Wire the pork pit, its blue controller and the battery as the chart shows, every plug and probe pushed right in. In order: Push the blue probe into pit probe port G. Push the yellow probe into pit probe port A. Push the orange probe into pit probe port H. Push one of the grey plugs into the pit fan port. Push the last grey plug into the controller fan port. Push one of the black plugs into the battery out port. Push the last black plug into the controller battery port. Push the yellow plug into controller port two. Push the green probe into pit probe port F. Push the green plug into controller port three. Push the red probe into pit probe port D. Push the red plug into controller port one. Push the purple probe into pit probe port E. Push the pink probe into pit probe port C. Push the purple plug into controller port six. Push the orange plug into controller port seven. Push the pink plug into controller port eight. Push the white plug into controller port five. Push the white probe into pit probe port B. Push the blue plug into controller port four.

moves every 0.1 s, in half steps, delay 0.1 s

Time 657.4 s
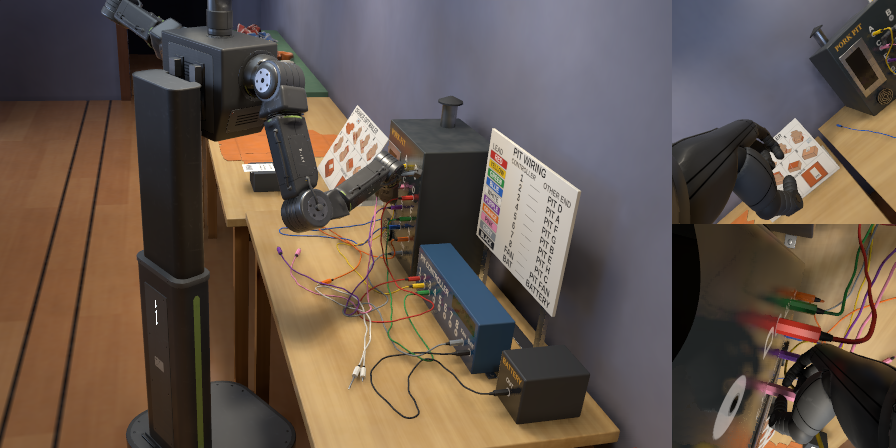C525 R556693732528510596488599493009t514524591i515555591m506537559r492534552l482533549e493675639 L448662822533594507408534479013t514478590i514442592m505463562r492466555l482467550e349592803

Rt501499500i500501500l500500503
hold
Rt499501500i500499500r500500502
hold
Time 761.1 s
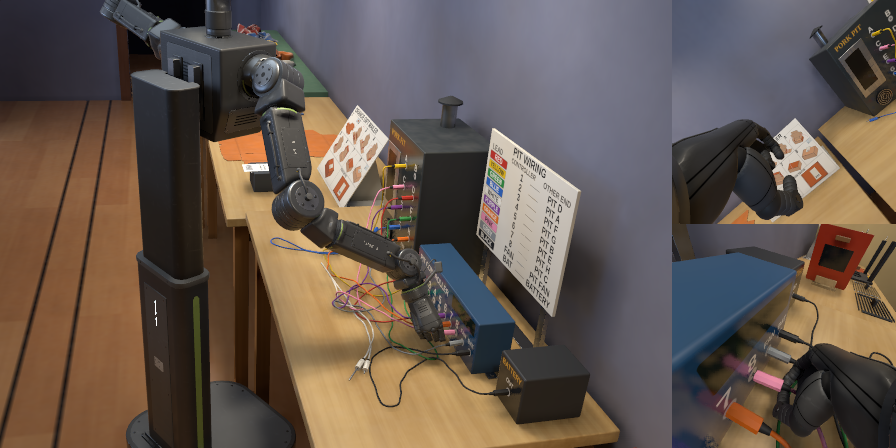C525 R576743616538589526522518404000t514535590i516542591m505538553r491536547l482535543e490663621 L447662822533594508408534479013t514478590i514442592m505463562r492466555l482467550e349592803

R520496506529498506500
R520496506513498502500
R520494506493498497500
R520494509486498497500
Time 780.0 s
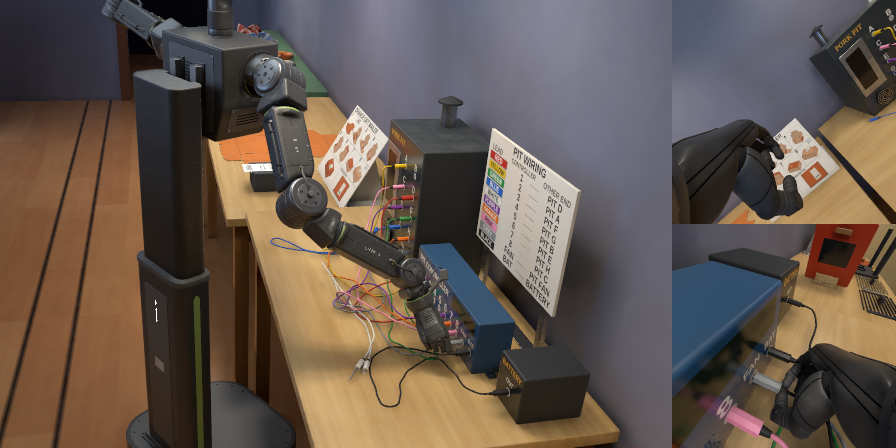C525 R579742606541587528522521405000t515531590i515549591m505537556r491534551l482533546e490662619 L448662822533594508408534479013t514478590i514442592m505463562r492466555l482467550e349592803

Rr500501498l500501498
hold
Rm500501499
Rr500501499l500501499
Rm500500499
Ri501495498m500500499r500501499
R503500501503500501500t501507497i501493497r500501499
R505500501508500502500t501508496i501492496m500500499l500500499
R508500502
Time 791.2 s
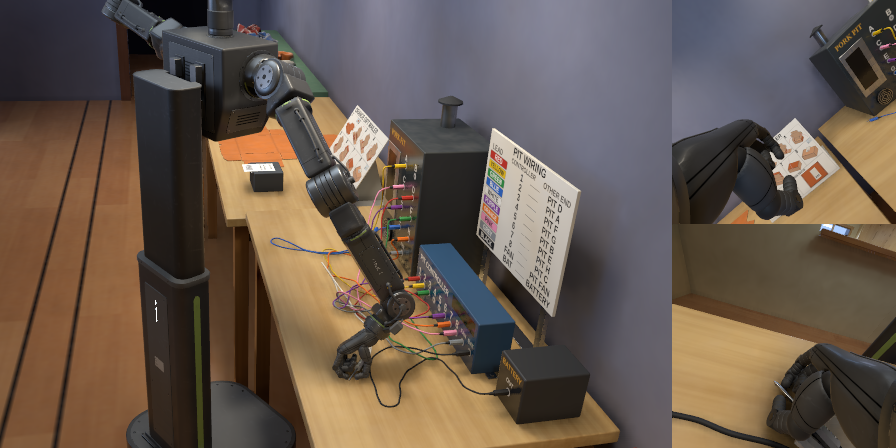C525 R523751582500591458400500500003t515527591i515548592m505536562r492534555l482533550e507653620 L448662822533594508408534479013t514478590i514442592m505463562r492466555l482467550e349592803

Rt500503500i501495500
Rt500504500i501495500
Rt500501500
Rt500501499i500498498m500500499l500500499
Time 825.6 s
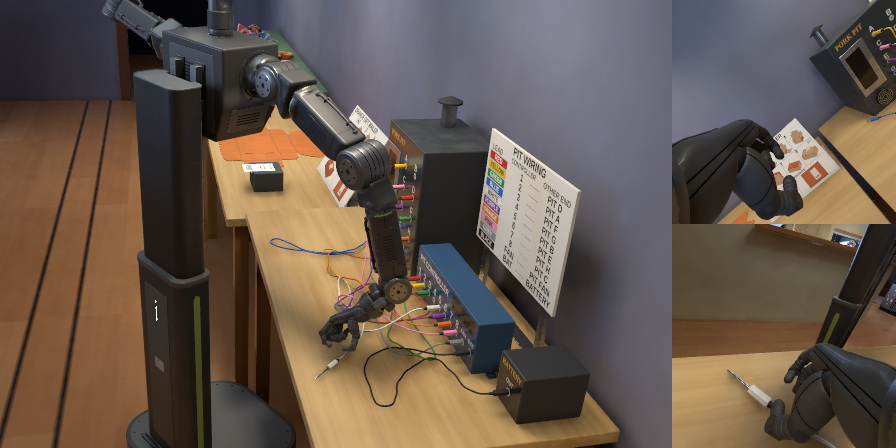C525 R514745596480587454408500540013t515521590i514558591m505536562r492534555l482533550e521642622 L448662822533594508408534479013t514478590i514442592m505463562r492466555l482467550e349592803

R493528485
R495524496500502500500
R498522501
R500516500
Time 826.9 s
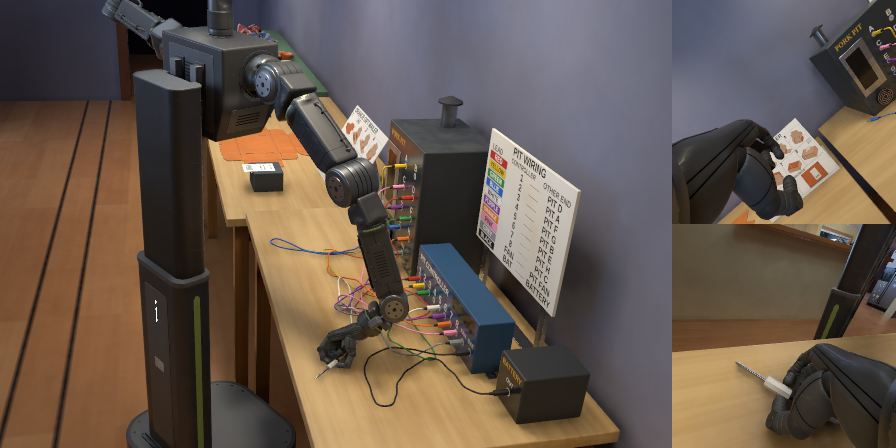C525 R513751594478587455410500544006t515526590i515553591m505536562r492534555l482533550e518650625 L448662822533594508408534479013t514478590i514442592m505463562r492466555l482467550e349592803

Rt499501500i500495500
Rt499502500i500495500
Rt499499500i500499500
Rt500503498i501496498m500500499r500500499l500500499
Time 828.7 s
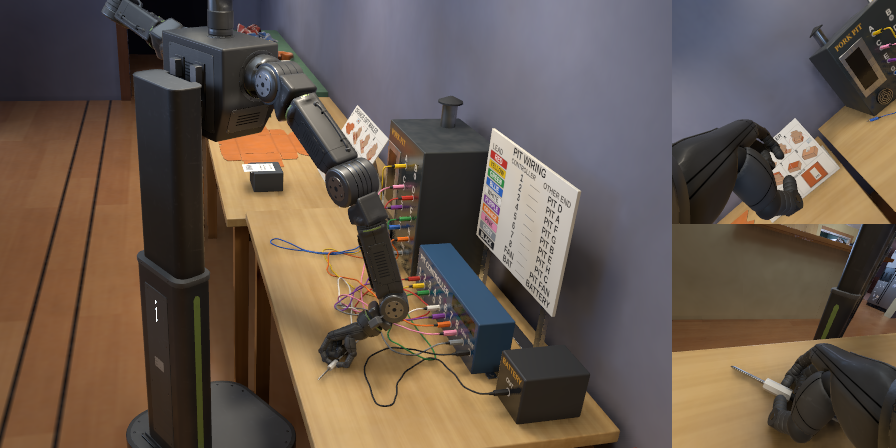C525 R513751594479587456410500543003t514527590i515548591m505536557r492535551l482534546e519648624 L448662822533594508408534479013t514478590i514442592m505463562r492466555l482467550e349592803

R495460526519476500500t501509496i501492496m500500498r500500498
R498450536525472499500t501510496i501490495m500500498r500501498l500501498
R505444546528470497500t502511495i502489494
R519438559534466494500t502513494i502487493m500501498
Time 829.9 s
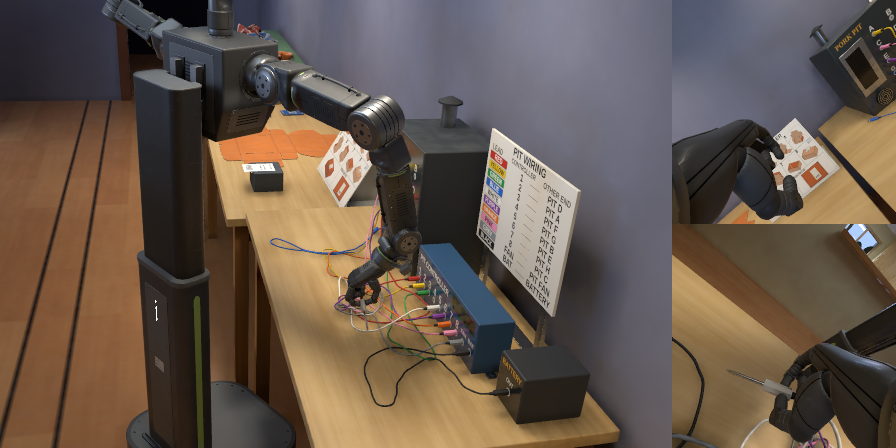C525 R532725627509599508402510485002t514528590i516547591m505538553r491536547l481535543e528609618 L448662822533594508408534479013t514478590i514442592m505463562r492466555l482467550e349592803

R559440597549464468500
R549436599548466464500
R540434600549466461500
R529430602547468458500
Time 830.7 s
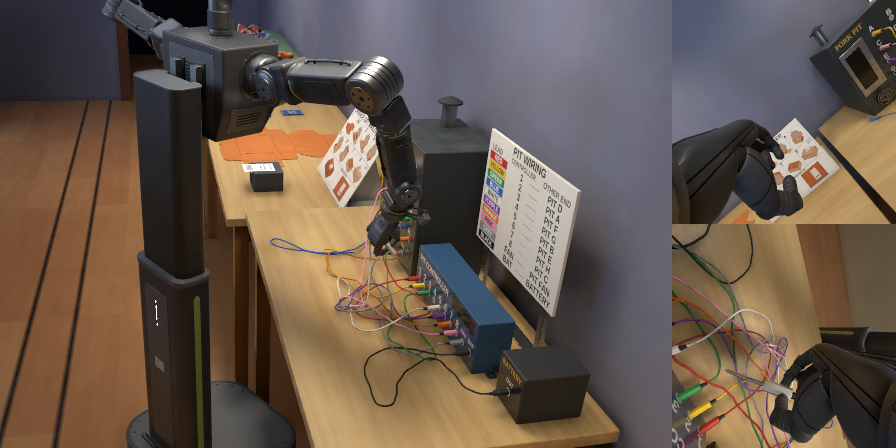C525 R546703662533571563428562468002t514528590i516547591m505538553r491536547l481535543e524590617 L448662822533594508408534479013t514478590i514442592m505463562r492466555l482467550e349592803

R488428608539470448500t504516491
R487430609539472448500
R484434613538472451500
R485438617539472453500
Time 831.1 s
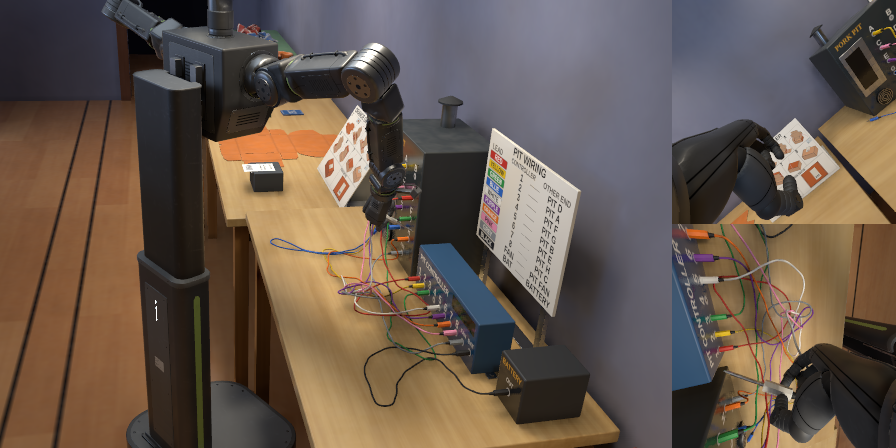C525 R545690680537545581455585473002t514528590i516547591m505538553r491536547l481535543e524585619 L448662822533594508408534479013t514478590i514442592m505463562r492466555l482467550e349592803

R484444620539472453500
R485454614536474452500
R490462602534478451500
R494474574524486459500
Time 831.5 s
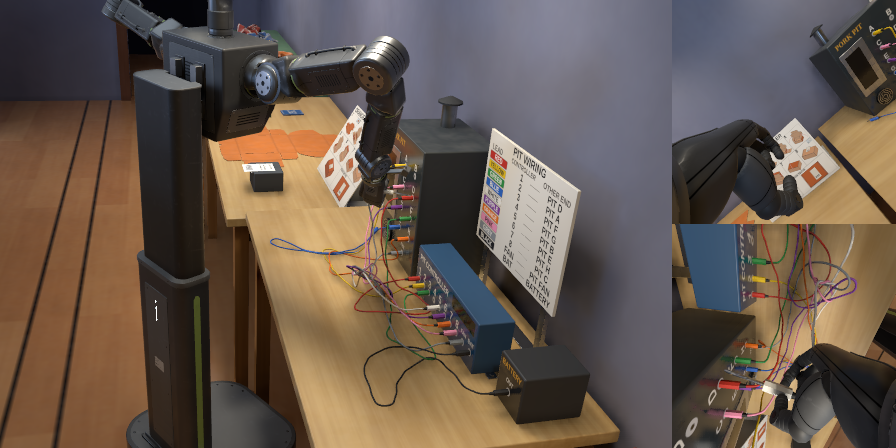C525 R542681700532518593483598487002t514528590i516547591m505538553r491536547l481535543e531587625 L448662822533594508408534479013t514478590i514442592m505463562r492466555l482467550e349592803

R496484547518492468500
R497492523509498480500
hold
R499500503
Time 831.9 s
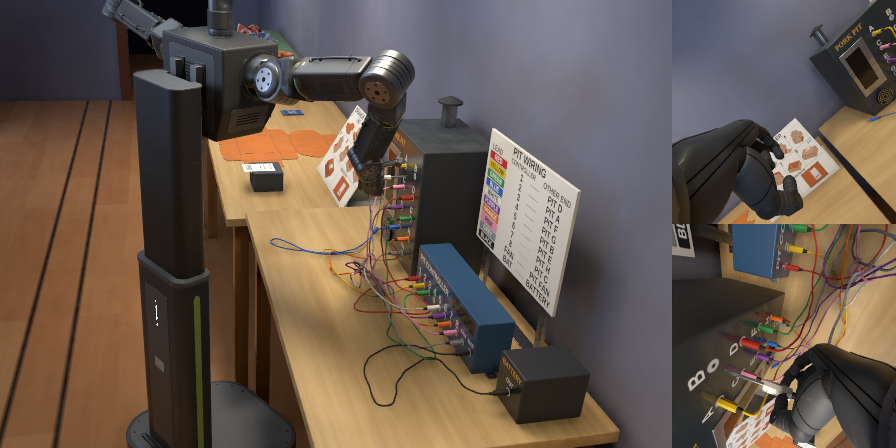C525 R542677708529504596500600496002t514528590i516547591m505538553r491536547l481535543e532592625 L448662822533594508408534479013t514478590i514442592m505463562r492466555l482467550e349592803

hold
hold
hold
R500500500501498502500
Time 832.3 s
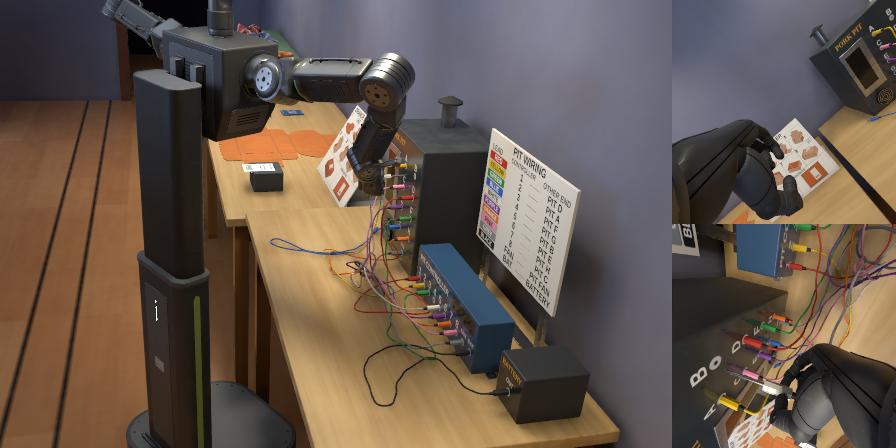C525 R542678708529503596501600496002t514528590i516547591m505538553r491536547l481535543e532593625 L448662822533594508408534479013t514478590i514442592m505463562r492466555l482467550e349592803

R504500500500494504500
R507498500499490510500
R512500500497486511500
R512500500497488511500t502513494i502488493
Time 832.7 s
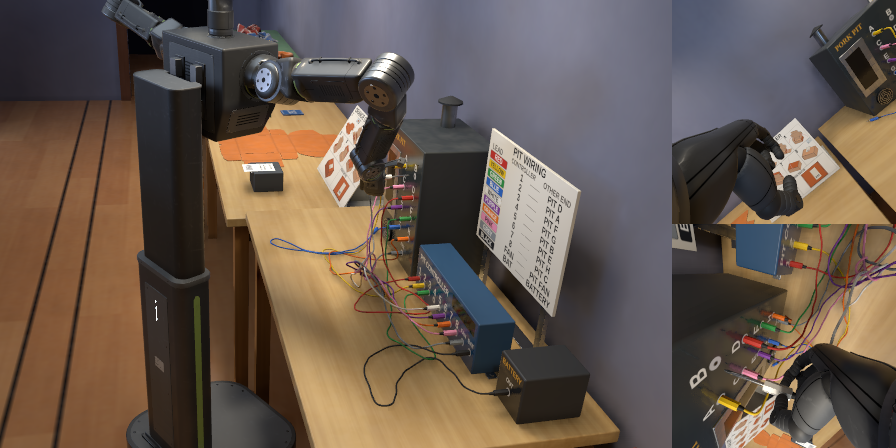C525 R543678709524504597497600496002t514528590i516547591m505538553r491536547l481535543e532592624 L448662822533594508408534479013t514478590i514442592m505463562r492466555l482467550e349592803

R511502498496490509500t502508497i501492496
hold
hold
hold
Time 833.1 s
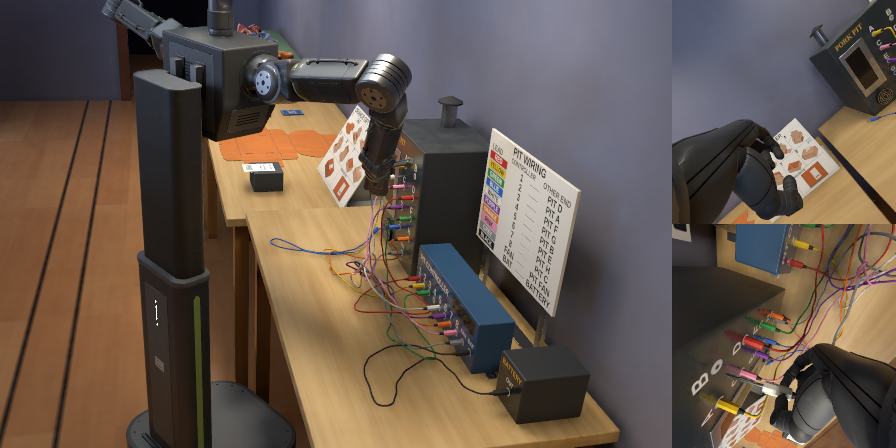C525 R545678708520507598493600494002t513528590i516547592m505538553r491536547l481535543e530593622 L448662822533594508408534479013t514478590i514442592m505463562r492466555l482467550e349592803

hold
hold
hold
hold
hold
R497498499
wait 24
R498498497499504503500
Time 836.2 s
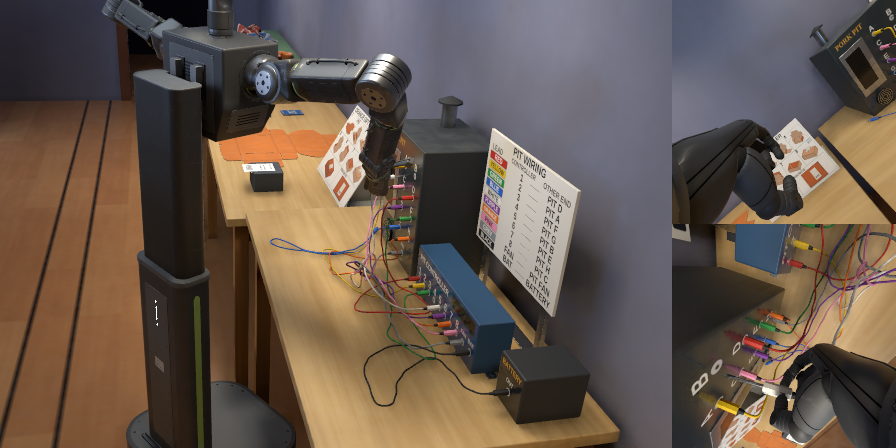C525 R544678709520507598493600494002t513528590i516547592m505538553r491536547l481535543e530593622 L448662822533594508408534479013t514478590i514442592m505463562r492466555l482467550e349592803

R498498497499506503500
R498498497499510505500
R497500499499510505500
R497500499499508505500
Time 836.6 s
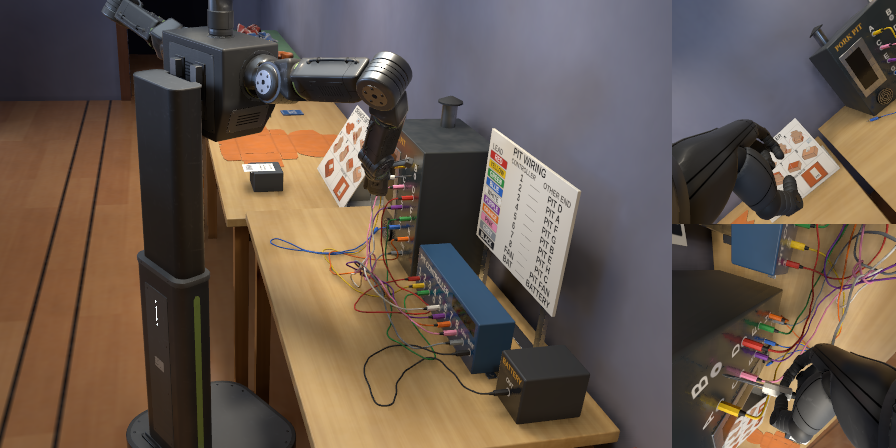C525 R545678708524508597491599494002t513528590i516547592m505538553r491536547l481535543e531592624 L448662822533594508408534479013t514478590i514442592m505463562r492466555l482467550e349592803

hold
hold
hold
hold
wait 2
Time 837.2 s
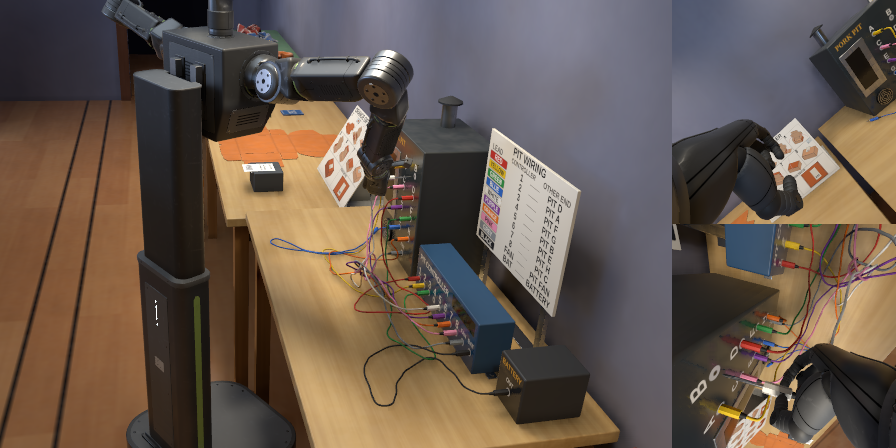C525 R545678708526509596489599494002t513528590i516547592m505538553r491536547l481535543e531591624 L448662822533594508408534479013t514478590i514442592m505463562r492466555l482467550e349592803

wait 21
R500498500
R503496501501502497500
R507496500
R509496499501502497500
R510496501
R508498502502502499500
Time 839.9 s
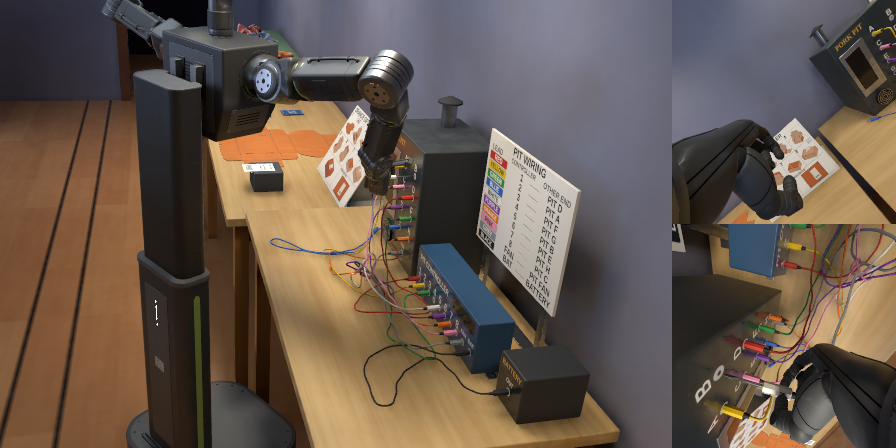C525 R546678708527508596490599494002t513528590i516547592m505538553r491536547l481535543e531591624 L448662822533594508408534479013t514478590i514442592m505463562r492466555l482467550e349592803

R508498502t502509496i501491495
Rt502511495i501489494
R504498500t503513494i502488493
Rt503514493i501486491
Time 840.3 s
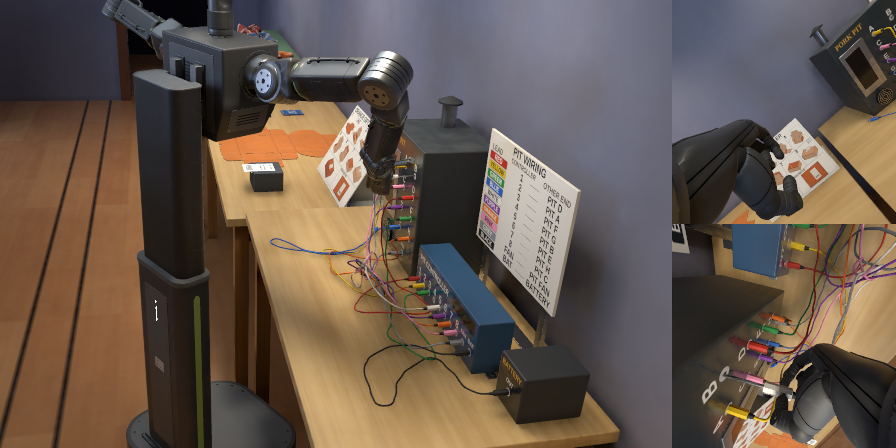C525 R547678709527508596490599495002t513528590i517547592m505538553r491536547l481535543e531592624 L448662822533594508408534479013t514478590i514442592m505463562r492466555l482467550e349592803

Rt504516492i502485490
Rt505517491i504484489
hold
hold
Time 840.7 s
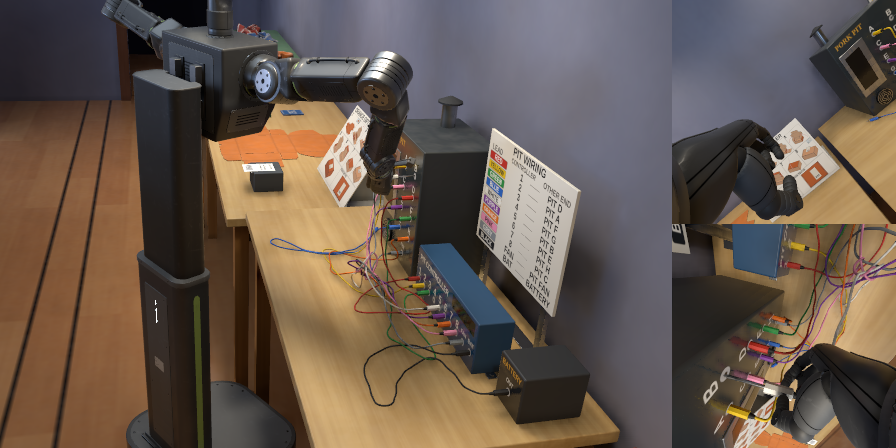C525 R547678709527507596490599495002t512528590i515547591m505538553r491536547l481535543e531592624 L448662822533594508408534479013t514478590i514442592m505463562r492466555l482467550e349592803

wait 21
R497500499
R493500497
R489498497
R486498497
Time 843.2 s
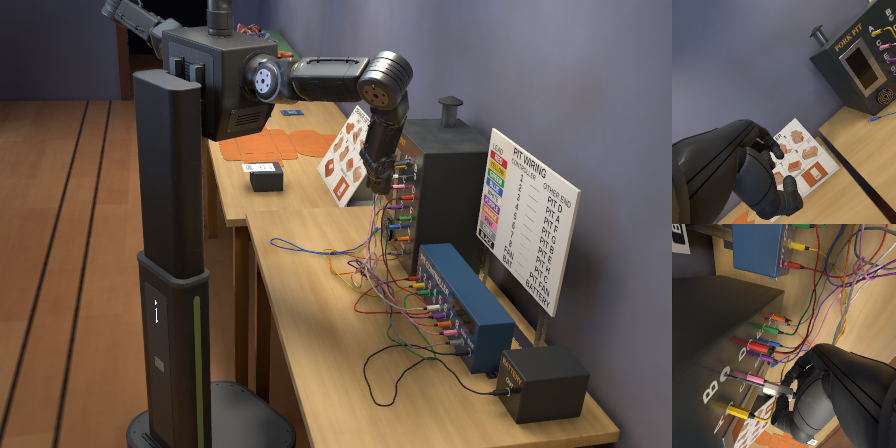C525 R547678709527507596490599495002t512528590i515547591m505538553r491536547l481535543e532592624 L448662822533594508408534479013t514478590i514442592m505463562r492466555l482467550e349592803

hold
hold
hold
hold
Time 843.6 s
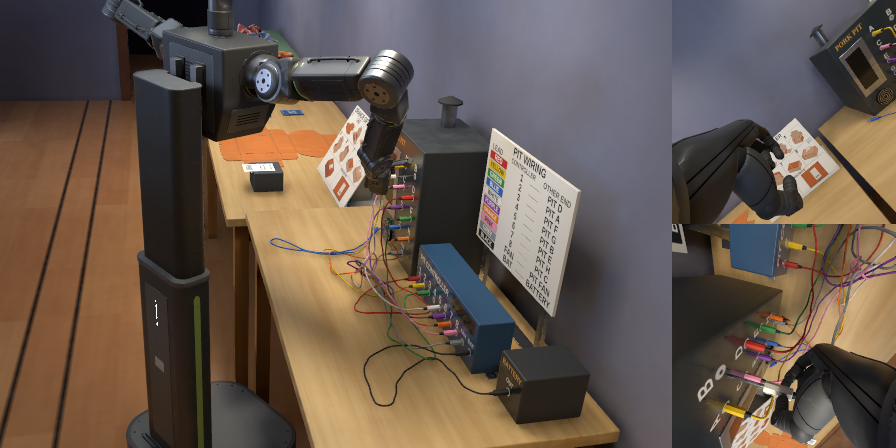C525 R546677709527508596491599495002t513528590i515547591m505538553r491536547l481535543e532591624 L448662822533594508408534479013t514478590i514442592m505463562r492466555l482467550e349592803

hold
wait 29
Re504494507
hold
Re512484521
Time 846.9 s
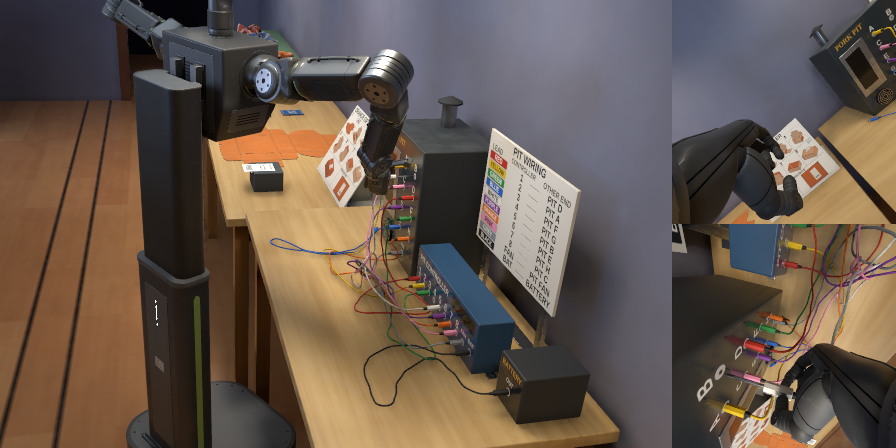C525 R546678709527508596491599495002t513528590i515547591m505538553r491536547l481535543e532591625 L448662822533594508408534479013t514478590i514442592m505463562r492466555l482467550e349592803

hold
R499498498499496503500
R499496498500490507500
R499492498500484512500e482508478
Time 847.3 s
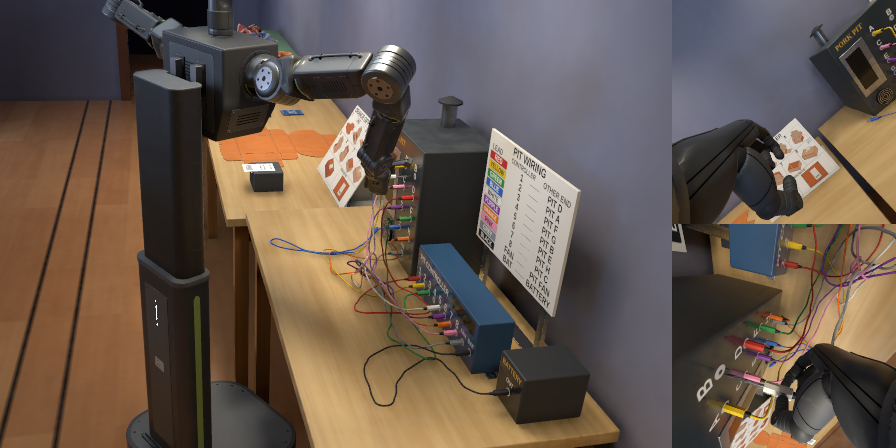C525 R546677709525508596489599495002t513528590i515547591m505538553r491536547l481535543e532590626 L448663822533594507408534479013t514478590i514442592m505463562r492466555l482467550e349592803

R504494495497486514500e484502482
R512498493495490510500
R511502495494494506500e510486520
R509500499498496504500e511484519
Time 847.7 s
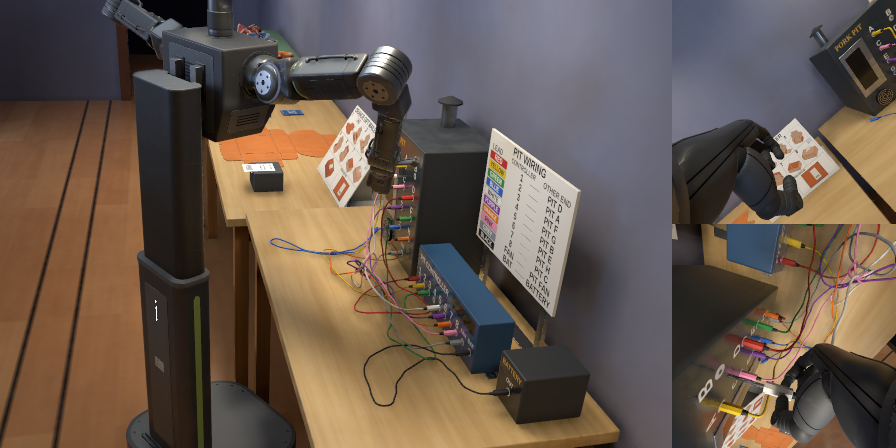C525 R547677708518511598484598492002t513528590i515547591m505538553r491536547l481535543e531588625 L448662822533594508408534479013t514478590i514442592m505463562r492466555l482467550e349592803

R505500501
R503498501
hold
hold
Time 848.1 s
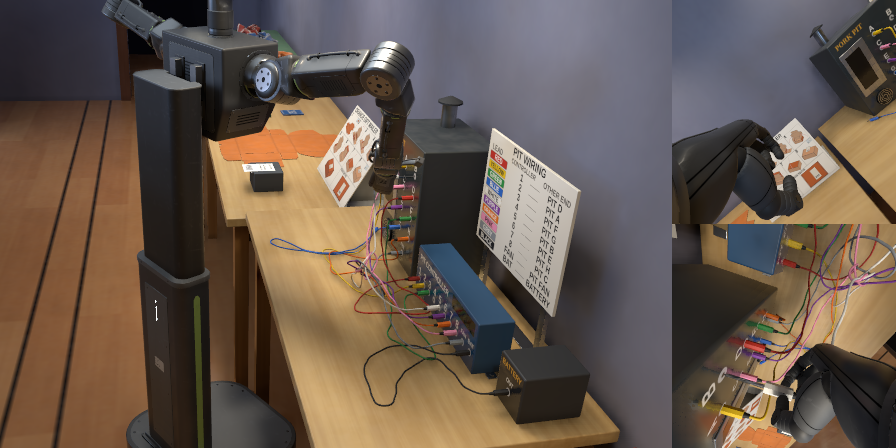C525 R547677708517512598483598491002t512528590i515547591m505538553r491536547l481535543e532588627 L448662822533594508408534479013t514478590i514442592m505463562r492466555l482467550e349592803

hold
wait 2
R497498499
R492498498
R487498498
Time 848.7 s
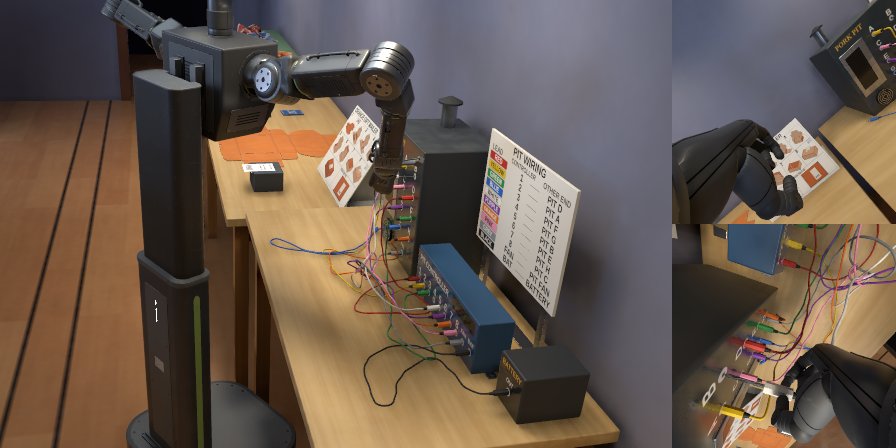C525 R547677708517512598483598491002t512528590i515547591m505538553r491536547l481535543e532588627 L448662822533594508408534479013t514478590i514442592m505463562r492466555l482467550e349592803

R485500498
hold
hold
R495498499
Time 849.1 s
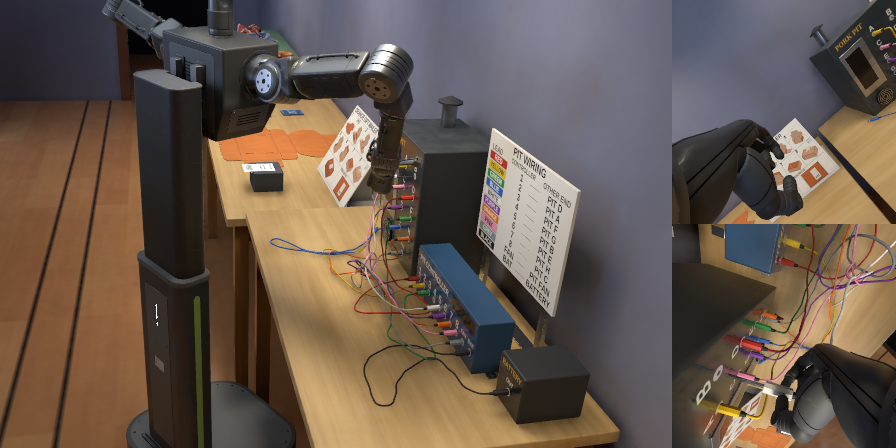C525 R546677708517512598483598491002t513528590i515547591m505538553r491536547l481535543e531589625 L448662822533594508408534479013t514478590i514442592m505463562r492466555l482467550e349592803

hold
hold
hold
hold
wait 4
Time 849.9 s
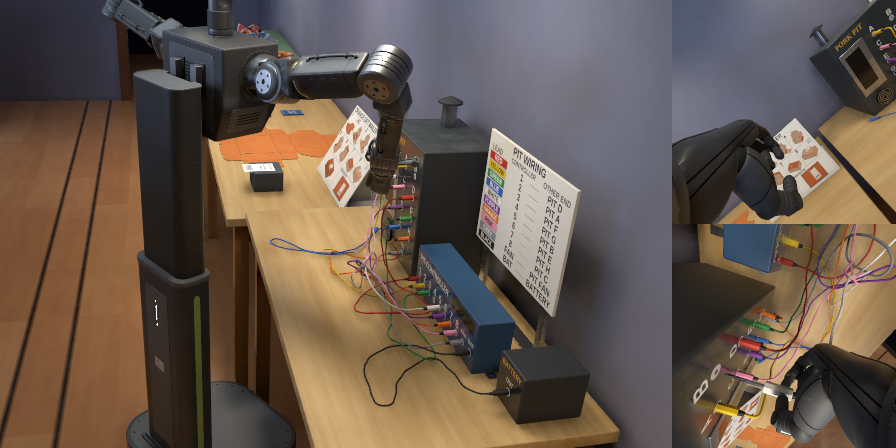C525 R545677708517512598483598491002t513528590i515547591m505538553r491536547l481535543e531589625 L448662822533594508408534479013t514478590i514442592m505463562r492466555l482467550e349592803

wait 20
R505498497501506495500e488518479
R501500502503508493500e481536465
R495500508505510492500e490532480
R492504510504514491500e510516508
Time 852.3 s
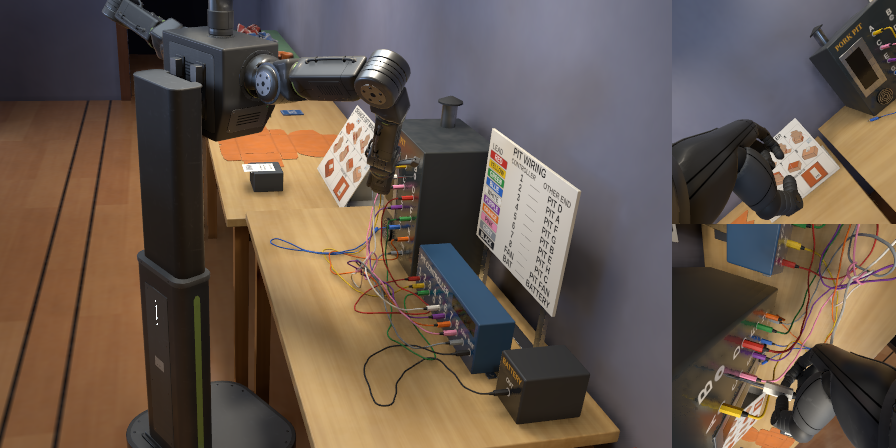C525 R546677708521510597485599493002t513528590i515547591m505538553r491536547l481535543e529593621 L448662822533594507408534479013t514478590i514442592m505463562r492466555l482467550e349592803

R497506507501514490500e518500517
R503506505498512489500
R509504504499508494500
R509500504
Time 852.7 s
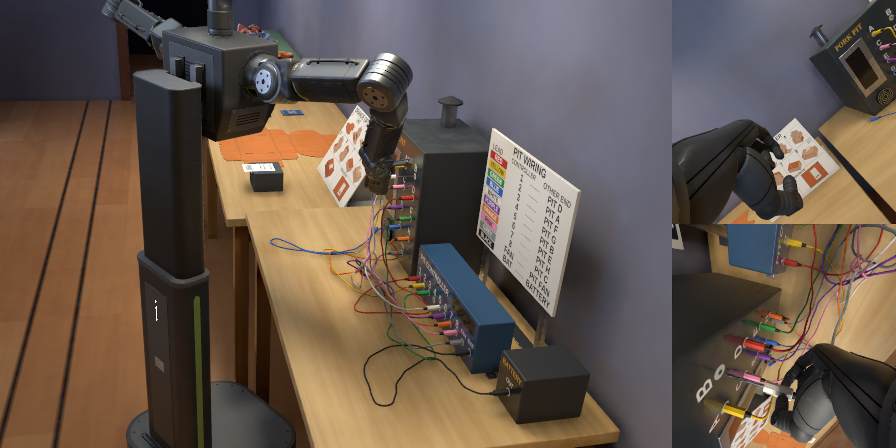C525 R546678710528508596490599495002t513528590i515547591m505538553r491536547l481535543e532593624 L448662822533594508408534479013t514478590i514442592m505463562r492466555l482467550e349592803

R509500499
R506498499
hold
hold
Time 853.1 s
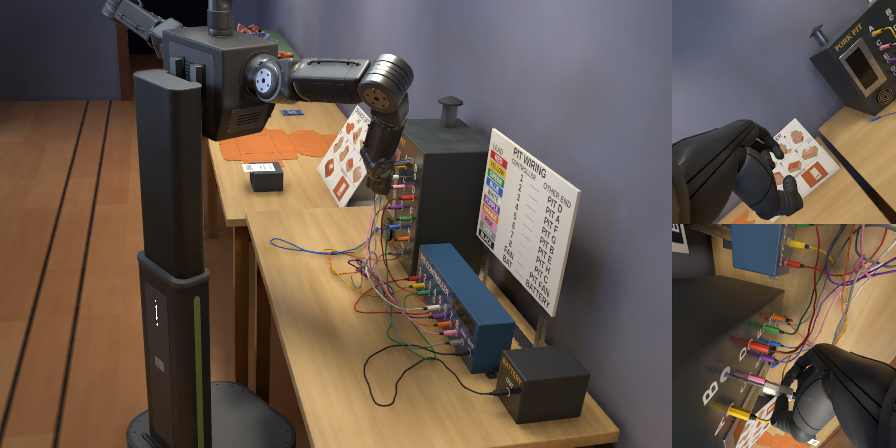C525 R548678710528508596490599495002t513528590i515547591m505538553r491536547l481535543e532593624 L448662822533594508408534479013t514478590i514442592m505463562r492466555l482467550e349592803

R500500500
hold
hold
hold
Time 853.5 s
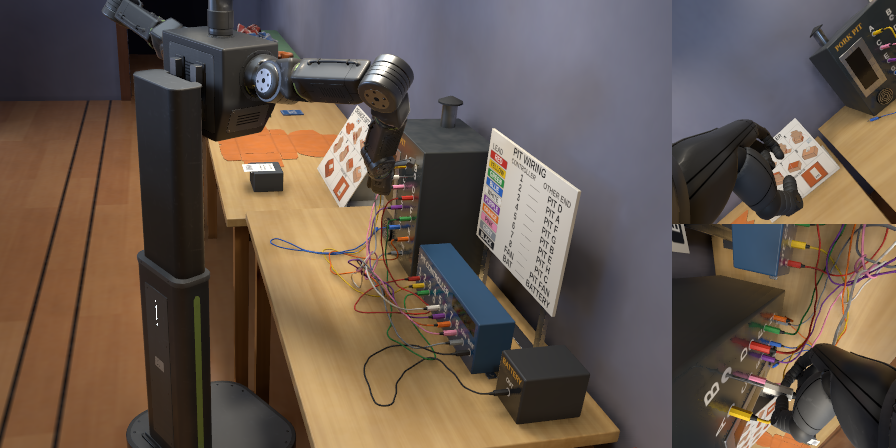C525 R548678710529508596490599495002t513528590i515547591m505538553r491536547l481535543e532594624 L448662822533594508408534479013t514478590i514442592m505463562r492466555l482467550e349592803

Rt503512494i502488493
Rt503508496i502492496
R496498498t503508497i501492496
R492498498
R486498497
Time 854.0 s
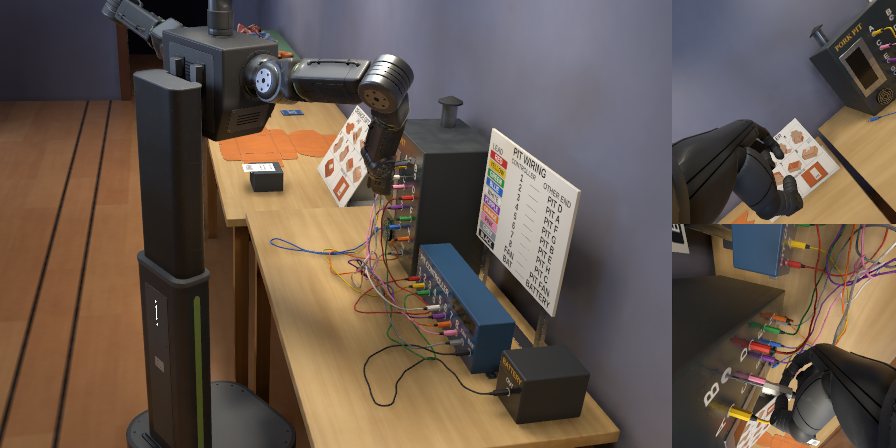C525 R548678710529508596490599495002t513528590i516548592m505538553r491536547l481535543e532593624 L448662822533594508408534479013t514478590i514442592m505463562r492466555l482467550e349592803

R484498496
R486498497
hold
hold
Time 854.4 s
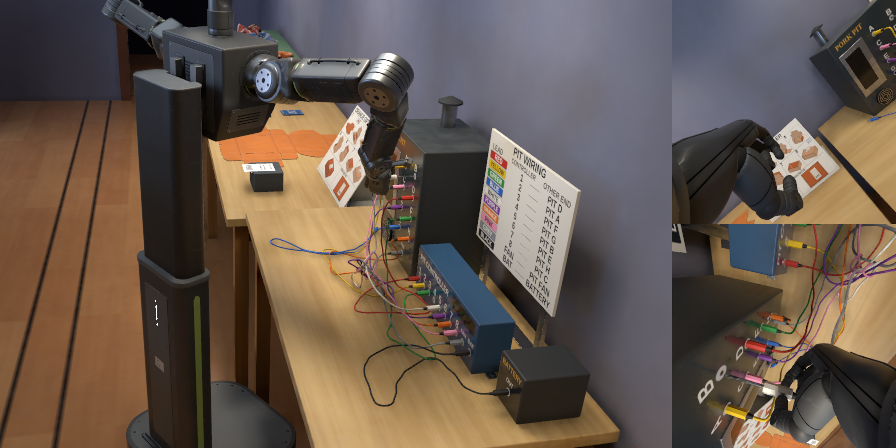C525 R546678710529508596490599495002t513528590i515548592m505538553r491536547l481535543e532593624 L448662822533594508408534479013t514478590i514442592m505463562r492466555l482467550e349592803

hold
hold
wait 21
R496498498502504499500
R496498498501508497500
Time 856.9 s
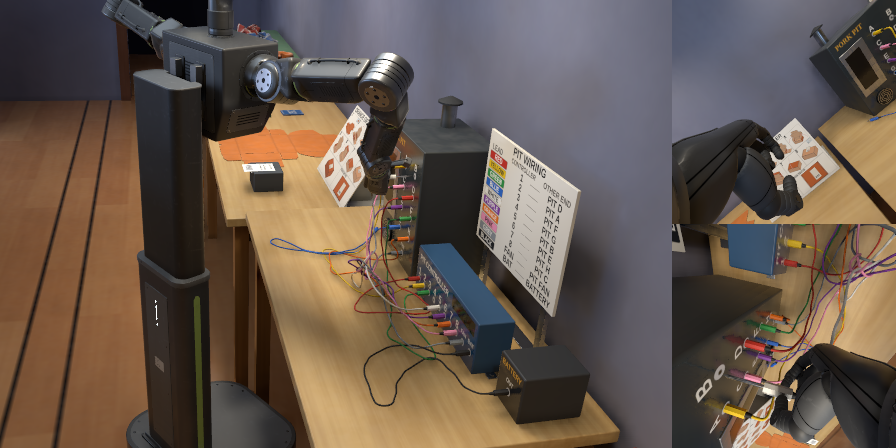C525 R546678710529508595490599495002t513528590i515548592m505538553r491536547l481535543e532593624 L448662822533594508408534479013t514478590i514442592m505463562r492466555l482467550e349592803

R493500497501516495500
R493500497500520493500
R493498497502524492500
R495498496500524493500t503509496i502491495
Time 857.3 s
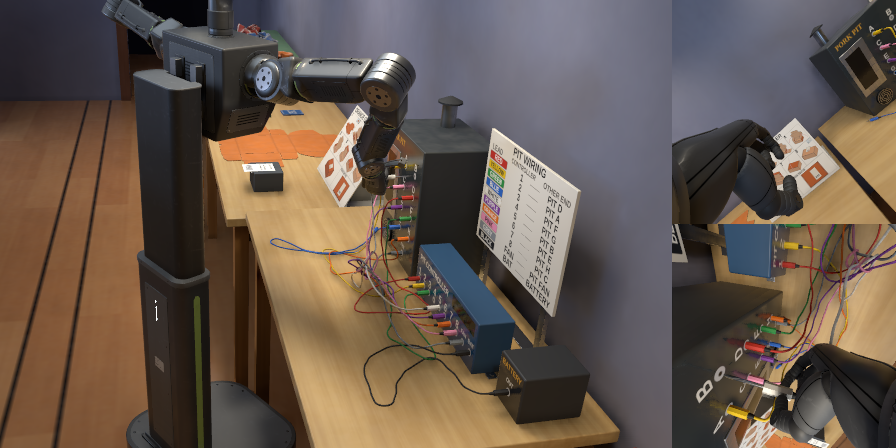C525 R545678709538506592493600497002t513528590i515548592m505538553r491536547l481535543e533593626 L448662822533594508408534479013t514478590i514442592m505463562r492466555l482467550e349592803

R493498497501522495500t503511495i502489494
R495500496501518495500t503513494i502488493
Rt502508496i500491495
Rt503510495i500490494
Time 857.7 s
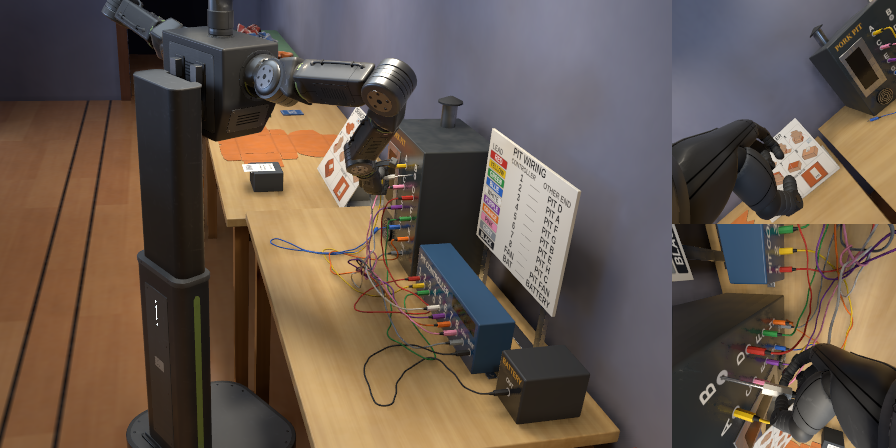C525 R545678709548504588496600498002t513528590i516547592m505538553r491536547l481535543e534597625 L448662822533594508408534479013t514478590i514442592m505463562r492466555l482467550e349592803

R499498498500502500500t503509496i501492495
hold
hold
hold
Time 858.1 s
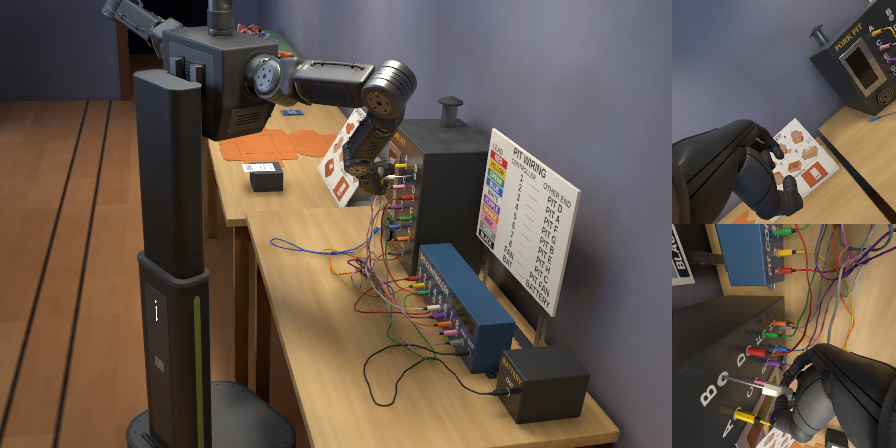C525 R545678709549504587496600498002t513528590i517547592m505538553r491536547l481535543e534597625 L448662822533594508408534479013t514478590i514442592m505463562r492466555l482467550e349592803

hold
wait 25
R498500501499496503500
R499502505499494505500
R500504507500490507500
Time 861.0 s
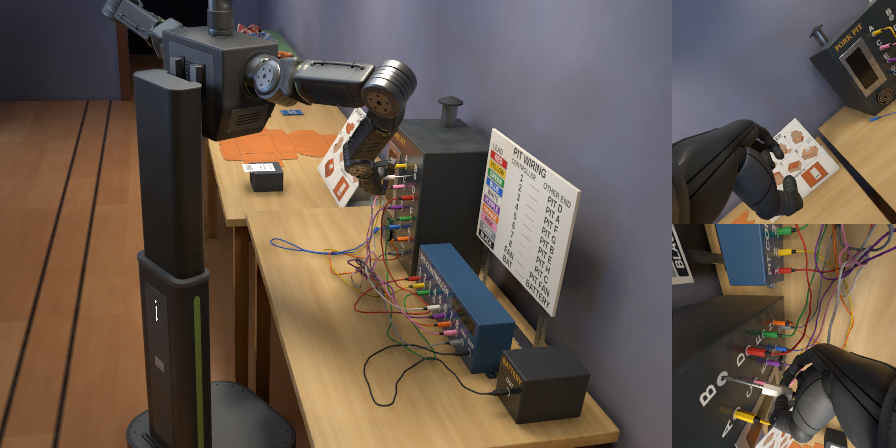C525 R545678709547505588495600497002t513528590i517547592m505538553r491536547l481535543e534596626 L448662822533594508408534479013t514478590i514442592m505463562r492466555l482467550e349592803

R501506509498488508500
R504504507498490508500
R506502506
R508500505499496503500
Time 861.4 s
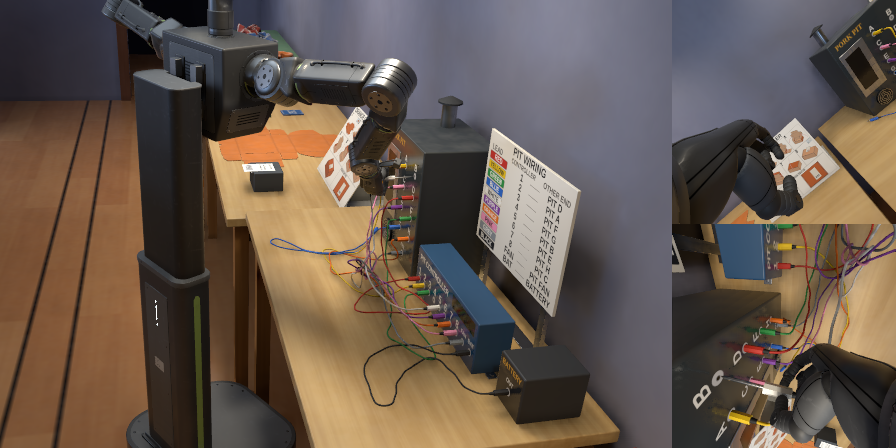C525 R546679710542508590491599496002t513528590i517547592m505538553r491536547l481535543e534596626 L448662822533594508408534479013t514478590i514442592m505463562r492466555l482467550e349592803

R509500504
R508500502i501491495
Rt503511495i501489494
R503498501t503513494i500488493
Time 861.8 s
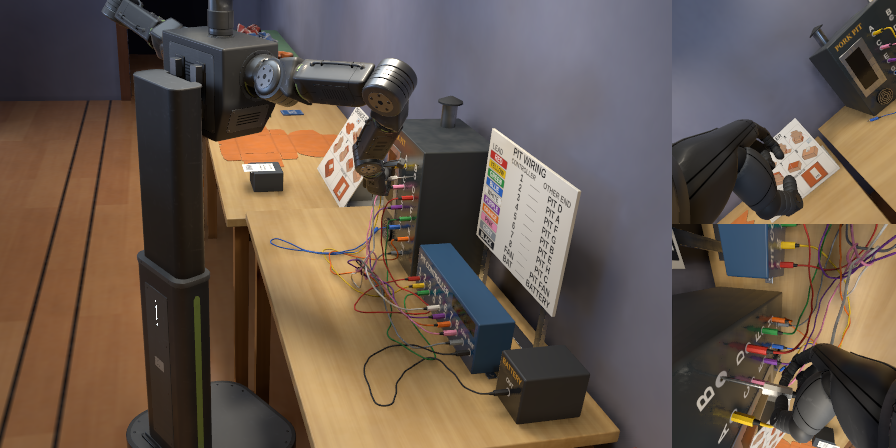C525 R547679711541508591490599496002t513528590i518547592m505538553r491536547l481535543e534596626 L448662822533594508408534479013t514478590i514442592m505463562r492466555l482467550e349592803

Rt503514493i500487492
Rt504516492i502485491
Rt505517490i503484489
hold
